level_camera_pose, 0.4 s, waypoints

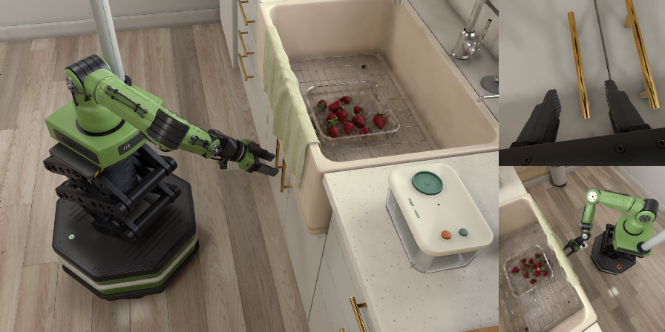R 83 1199 1089, 81 57 12, -15 0 99, 56. Camera 1779, 1 74 67, 100 -1 0
R521800522581557512485500599056

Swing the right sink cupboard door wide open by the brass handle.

R531807524581557512485500599016
